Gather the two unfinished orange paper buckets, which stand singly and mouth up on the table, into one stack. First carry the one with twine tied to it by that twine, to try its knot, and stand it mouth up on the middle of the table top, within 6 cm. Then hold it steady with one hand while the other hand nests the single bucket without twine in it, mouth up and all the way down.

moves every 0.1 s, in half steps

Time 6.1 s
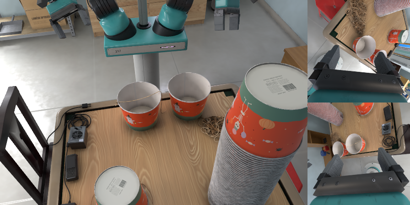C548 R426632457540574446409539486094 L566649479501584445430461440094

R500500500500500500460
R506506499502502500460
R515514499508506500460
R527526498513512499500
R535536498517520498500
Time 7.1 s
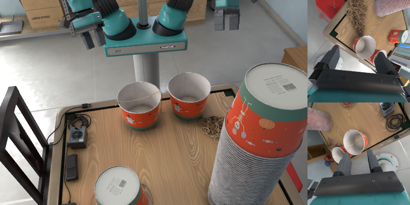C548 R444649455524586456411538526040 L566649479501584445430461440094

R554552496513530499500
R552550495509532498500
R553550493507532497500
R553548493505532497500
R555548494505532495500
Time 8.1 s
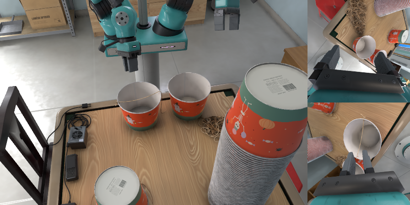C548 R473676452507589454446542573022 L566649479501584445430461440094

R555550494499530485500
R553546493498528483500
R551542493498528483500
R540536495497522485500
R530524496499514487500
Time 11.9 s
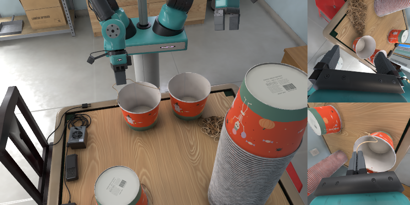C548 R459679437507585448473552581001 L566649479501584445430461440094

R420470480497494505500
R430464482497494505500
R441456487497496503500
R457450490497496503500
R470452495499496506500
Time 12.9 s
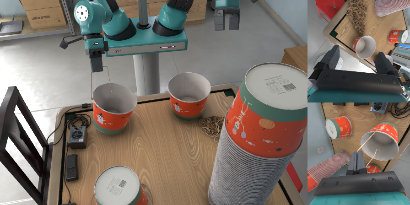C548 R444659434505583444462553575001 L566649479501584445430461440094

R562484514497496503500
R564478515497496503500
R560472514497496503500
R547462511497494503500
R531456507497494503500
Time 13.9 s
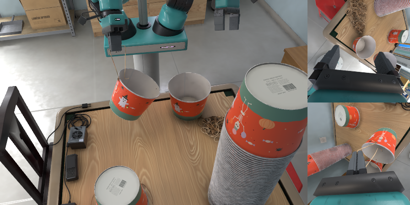C548 R462640438505580440452554569001 L566649479501584445430461440094

hold
hold
hold
hold
hold
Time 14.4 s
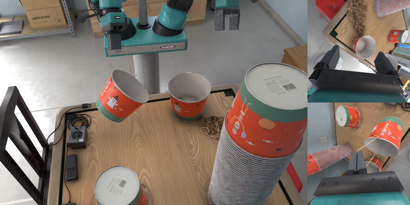C548 R462639438505580440452554569001 L566649479501584445430461440094

hold
hold
hold
hold
hold
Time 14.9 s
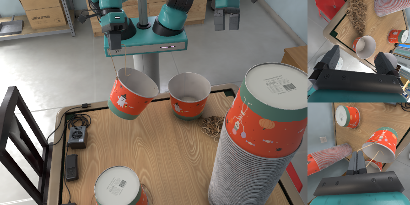C548 R462640438505580440452554569001 L566649479501584445430461440094

hold
hold
R503500497497496503500 L500500500500500500460
R504500491496492507500 L500500500500500500460
R508500483494492507500 L500500500500500500460
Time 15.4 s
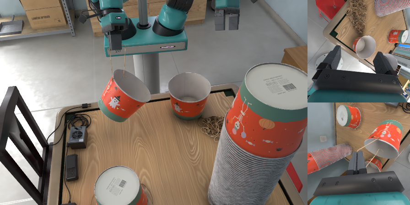C548 R463640437504579439448554566001 L566649479501584445430461440083

R512500476492492506500 L500500500500500500460
R514500466494492509500 L500500500500500500460
R517500459494492509500 L500500500500500500462
R526502450492492506500
R531500443492492506500
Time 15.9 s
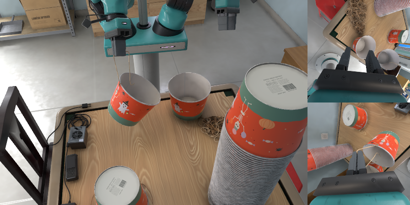C548 R467640427504575435440554559001 L566649479501584445430461440038

R538500433494492507500
R543500426494492507500
R549500421492492506500
R555500418492492508500
R559500421492492508500
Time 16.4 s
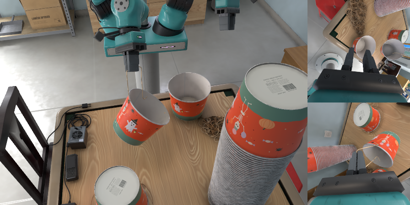C548 R479640407504572431432552551001 L566649479501584445430461440027

R565500422492492506500
R563500430492492506500
R564502434492492506500
R558506441492492506500
R555516449494494507500
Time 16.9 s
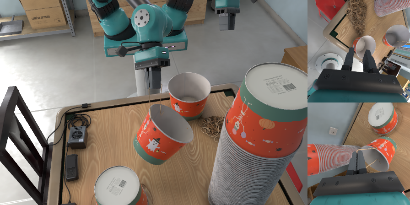C548 R496641388505568427425550542001 L566649479501584445430461440027

R546526459495496505500
R538538468498498502500
R529542472
R526544477
R516538485
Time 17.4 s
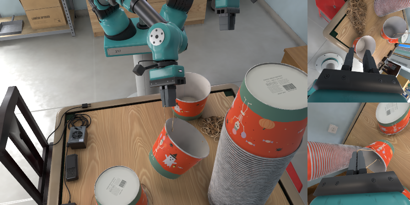C548 R506651379505567426423550540001 L566649479501584445430461440027

R504530491
R483522494499498504500
R464516496501496506500
R446518496502496509500
R433526495502494511500
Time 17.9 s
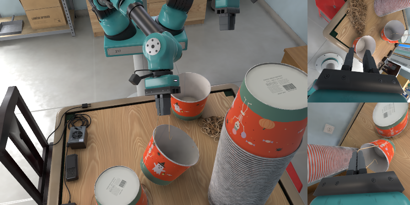C548 R502657378504567426421547538001 L566649479501584445430461440027

R428532494501494513500
R426540493503494515500
R433548495503492515500
R437554496502492517500 L498502500
R445552500502492517500 L495514497503502497500
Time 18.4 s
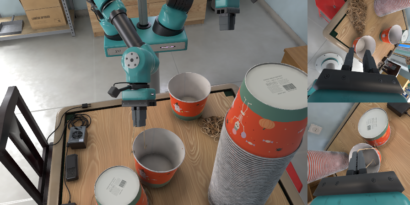C548 R481669376499569428412534533001 L566649479501584445430461440027

R446546504504492517500 L487528495506504491500
R446532512504492517500 L475546492507504485500
R444524520502492517500 L470560489508506481500
R439524527502490517500 L464572486507510479500
R436532529503492515500 L461576483504510480500
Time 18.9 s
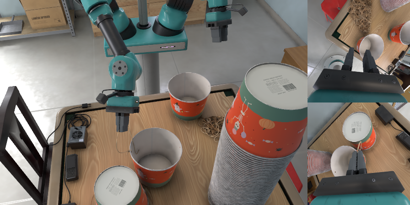C548 R465678381493570429405518526001 L559663476510586451422476442027

R438542529503492515500 L459578483504510482500
R443550524503492515500 L459578483501512486500
R452552520503494513500 L460572485498512491500
R464548516501494513500 L464564486497510493500
R477538511502494511500 L474546488498508498500
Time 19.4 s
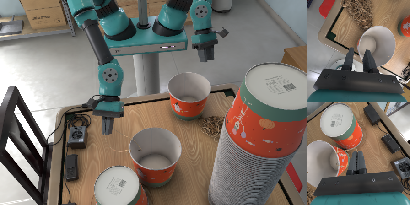C548 R452690387489571430402505521001 L549681472516586451415486449027

R487526505502496509500 L483530492498504500500
R496512501 L492514498498502500500
hold
L500500500
hold
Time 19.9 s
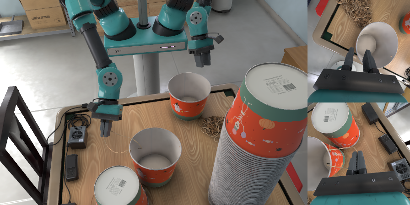C548 R450695388487571431402500518001 L546687471515585449414486452027

hold
hold
hold
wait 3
R500500500500500500540
R500500500500500500540
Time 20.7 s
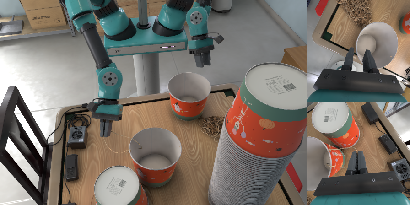C548 R450695388487571431402500519008 L546687471515585449414486452027

R500500500500500500540
R500500500500500500540
R500500500500500500540
R500500500500500500540
R500500500500500500540
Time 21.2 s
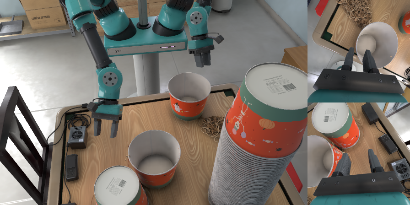C548 R450695388487571431402500519053 L546687471515585449414486452027

R500500500500500500540
R500500500500500500537
hold
hold
hold
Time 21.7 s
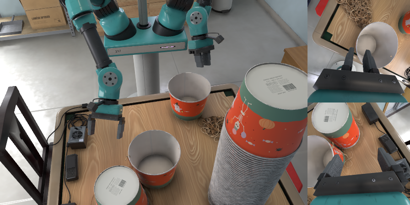C548 R450695388487571431402500519094 L546687471515585449414486452027

hold
R502504502502494498500
R505508505505488495500
R510514508508482494500
R516518512510476490500
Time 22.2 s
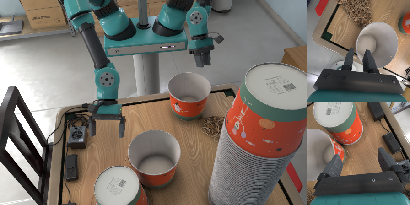C548 R452697389497574433400503508094 L546687471515585449414486452027

R515522514511470486500
R517522514509468486500
R520522513505468485500
R522520513502468482500
R514518511501474486500
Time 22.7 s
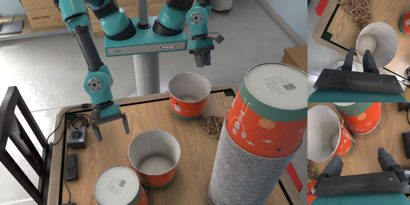C548 R457703393527576441404518480094 L546687471515585449414486452027

R510512508500482490500
R509510506500488492500
R507510506498488491500
R507508506497488493500
R508510508494486490500
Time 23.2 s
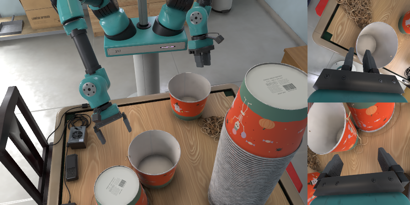C548 R459705394539573444408524469094 L546687471515585449414486452027

R516516512489480483500
R519520515486476478500
R517522514482476480500
R521520515478478479500
R520520513476482478500
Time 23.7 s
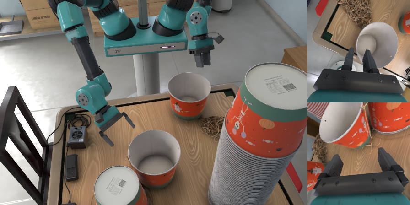C548 R464710398564553444424534444094 L546687471515585449414486452027

R518520512474486480500 L503506495
R518520512471488481500 L509518488
R516516510469492483500 L512530482
R515516505467496484500 L514536476
R522520501472500488500 L514536476
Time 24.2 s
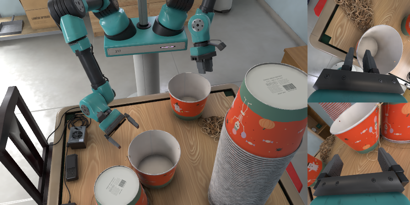C548 R469715401575525438434527430094 L549694466515585449414486452027

R532532493479502491500 L511534478
R536532486487500493500 L506528483
R532528478495500497500 L505526485
R522516482 L505518489
R512506492 L501510494
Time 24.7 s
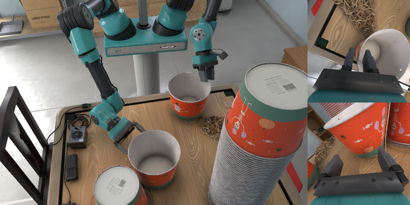C548 R476721397575517436434524428094 L551701462515585449414486452027

hold
hold
hold
R505502487 L500500500500500500473
R512500476
R514500472
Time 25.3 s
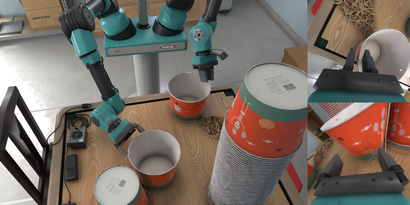C548 R478722394575517436434524429094 L551701462515585449414486452018

R512498476
R512500482
R513500487
R513500489
R510500490
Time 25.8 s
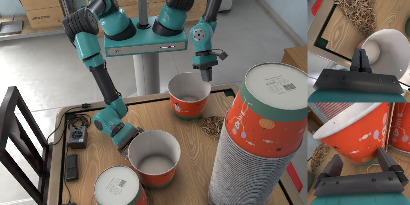C548 R481722389575517436434524428094 L551701462515585449414486452003

R512500490
R512500490
R512500490
R510500492
R505500495
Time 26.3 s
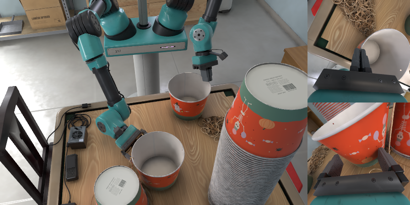C548 R484722387575517437434524428094 L551701462515585449414486452003

hold
hold
hold
L498480498
L497460493500502500500
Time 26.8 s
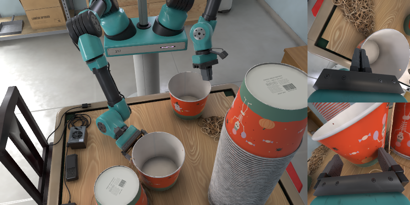C548 R484722387575517436434524429094 L550698462515585449413486452003

L496434489
L495416487500502500500
L493404486500502500500
L492400482500502500500
L490404471500502500500
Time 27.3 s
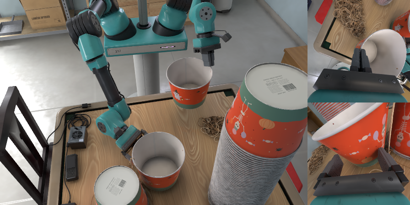C548 R484722387575517436434524429094 L549677458513585449412486454003

L485408460500504500500
L476422443
L471438428500504498500
L466460414
L465478408500502500500
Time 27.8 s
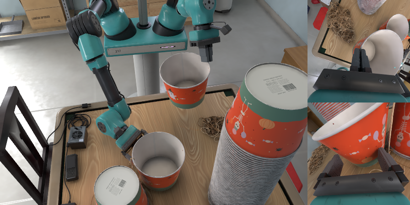C548 R484722387575517436434524429094 L541657439512585449411487457003

L462490403500504500500
L462496405498504500500
L462500403498504500500
L464500404
L462500403500502500500
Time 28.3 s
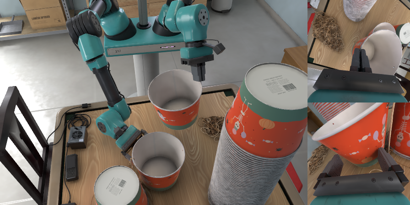C548 R484722387575517436434524429094 L532657415510585449409487460003

L460498403498504500500
L462500403498504500500
L462502403498504500500
L466508412
L472510424
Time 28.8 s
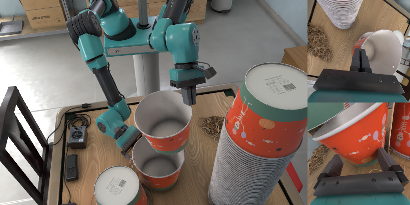C548 R484722387575517436434524429094 L521658388508585448408486463003

L477510437
L482510453
L490506471
hold
hold
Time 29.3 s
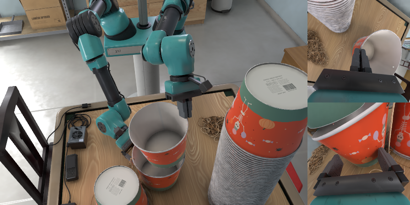C548 R484722387575517436434524429094 L518660379509585448408486463003

hold
L500502500
R500500498 L498518500
L496540499
L492564500
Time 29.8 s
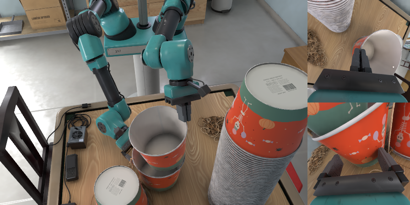C548 R484722386575517436434524429094 L517664379509585448408487463003

R502500500 L489578504
L491582504
L495576505
L497568503
L500556500
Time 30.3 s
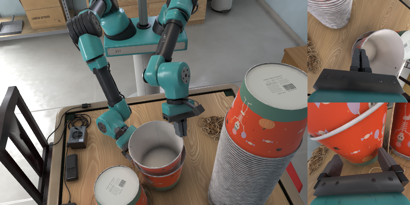C548 R485722386575517436434524428094 L515686380509585447408486463003

L502548498
R500500498 L504542499
L504532499
L502526498
R502500498 L500522498
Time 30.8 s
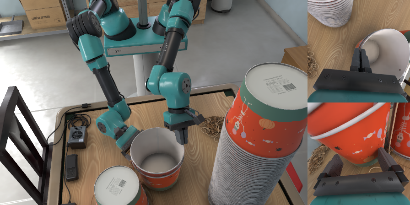C548 R484722386575517436434524429094 L517695379509585447408486463003

L498522498
L498516500
hold
hold
L494504499
hold
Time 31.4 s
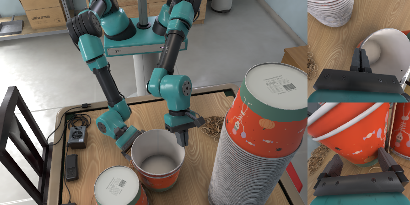C548 R484722386575517436434524429094 L517697379509585448408486462003

hold
hold
L494504501500500500540
hold
L498498500
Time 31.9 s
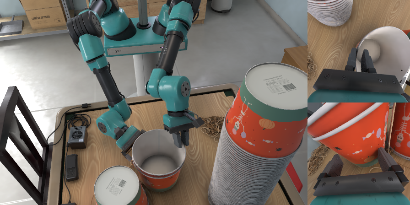C548 R485722386575517436434524429094 L516697379509585448408487462021

hold
L500498500
hold
hold
L497508497
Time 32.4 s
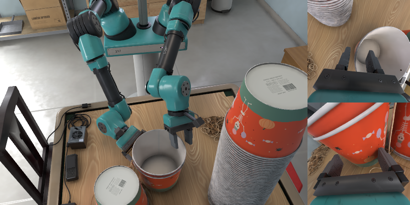C548 R485722386575517436434524429094 L516697379509585448408487462043

L491518496
R502500498 L491530496
L494532499
L496532499
L498524500
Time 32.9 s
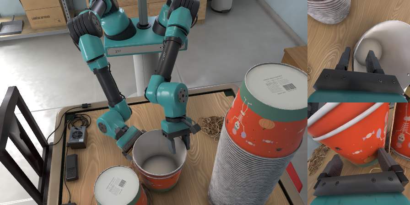C548 R485722386575517436434524429094 L514705378509585448408487462043

L500520500
R502500498 L500518500
L498522500
R502500498 L498524500500500500500
L498526500
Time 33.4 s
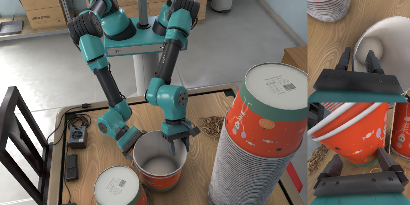C548 R485721386575517436434524429094 L514708379508585448408486463043

R503502497 L498528498
hold
hold
R500500498
L501518496
L501514496
